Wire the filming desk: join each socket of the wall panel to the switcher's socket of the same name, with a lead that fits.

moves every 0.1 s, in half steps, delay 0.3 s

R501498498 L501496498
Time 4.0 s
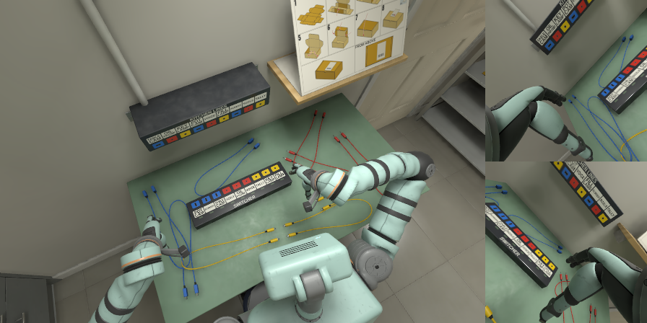C563 R540686324500600500457500590081t513490603i518589604m503590605e619661326 L436679284500600500543500410081t513510603i518411604m503410605e410674211

hold
L503496503503500500500
L502494510507498498500
L499492517511498496500e500500497
L498488524518498494500e501500493
R503496497 L496482533524498497500e500502494
L492478540528500498500e501500493
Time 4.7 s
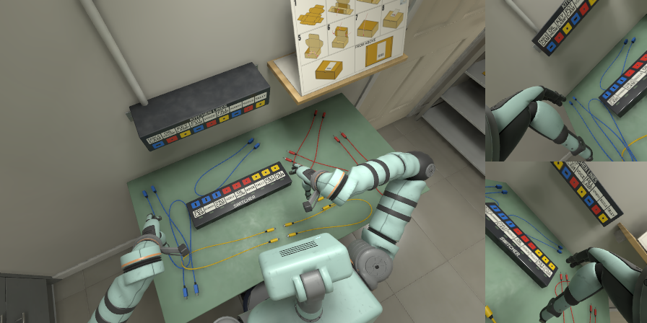C563 R540686324500600500457500590081t513490603i518589604m503590605e619661326 L436678287502600504544503410081t513510603i518411604m503410605e410674211

L490470546535500498500e502498488
L487460549543502502500e500502487
L483450551548506509500e502502486
L480442551550510516500e502500486
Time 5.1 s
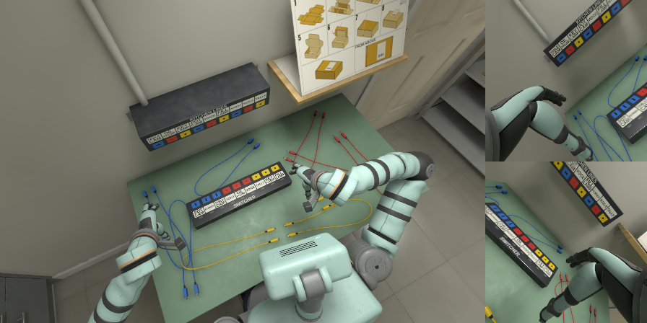C563 R540685324500600500457500590081t513490603i518589604m503590605e619661326 L434672298504595529544525414081t513510603i518411604m503410605e410674209

L481434547554514522500e503500484
L485426540557518532500e503502481
L492422528556524542500e503502481
L501424517555526549500e503502481
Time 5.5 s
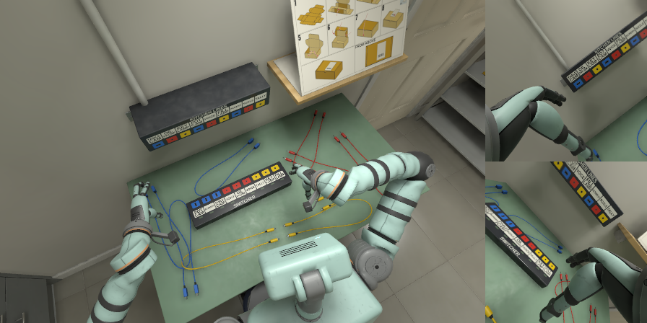C563 R540685324500600500457500590081t513490603i518589604m503590605e619661326 L429661309498581559534556424081t513510603i518411604m503410605e411673205

L513432506552530557500e504500480
L528448495548532564500
L540464484541534569500
L547488475533538572500
